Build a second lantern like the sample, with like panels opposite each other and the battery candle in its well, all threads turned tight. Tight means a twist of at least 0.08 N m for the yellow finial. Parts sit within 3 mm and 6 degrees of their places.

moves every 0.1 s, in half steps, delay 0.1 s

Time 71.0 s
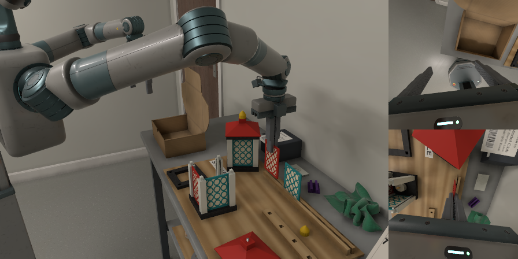C524 R548621480501600500594499533003e495522416 L431602592500600500564500423128e362547639

R387420444e448480398
R386422444e446490397
R387424444e446498404
R393430446497500501500e448506411
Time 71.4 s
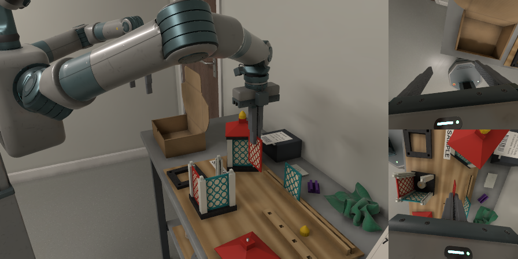C524 R532610472501600500594499533003e487519399 L431602592500600500564500423128e362547639

R402436451
R415446457
R429458466
R442474472
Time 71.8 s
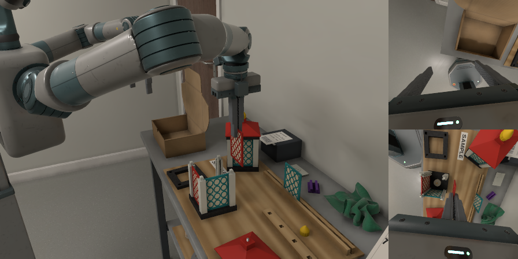C524 R518600464501600500594499533003e480522387 L431602592500600500564500423128e362548639

R456486480
R471498487
R483502493
hold
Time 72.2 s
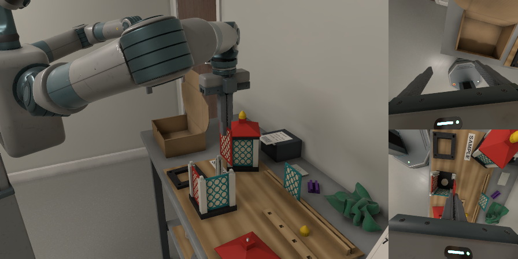C524 R512598461500600499594500533003e478524383 L431602592500600500564500423128e362548639

hold
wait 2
R497500501
R497502503
R497504503
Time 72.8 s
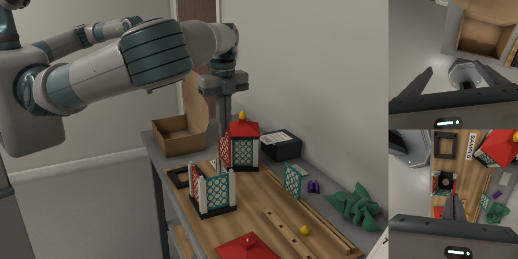C524 R511599461500600499594500533003e478525383 L431602592500600500564500423128e362547639

R497506503
R497510501
R498512499
R498512499
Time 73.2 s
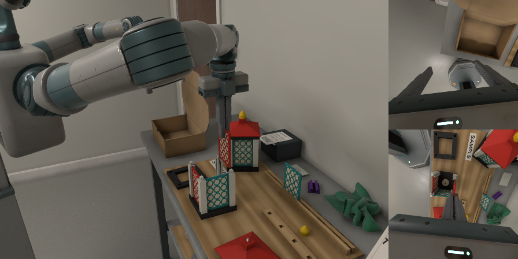C524 R511600461500600499594500533003e478525383 L431602592500600500564500423128e362547639

R496512499
R496512501
R496512501
R496510501
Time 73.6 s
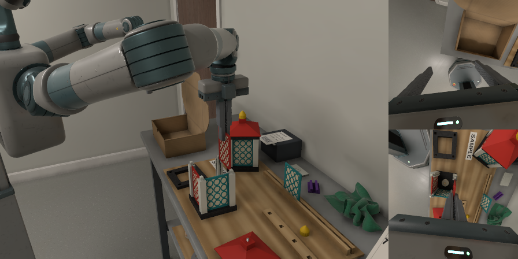C524 R511603461500600499594500533003e479526383 L431602592500600500564500423128e362547639

hold
hold
R498498499
hold
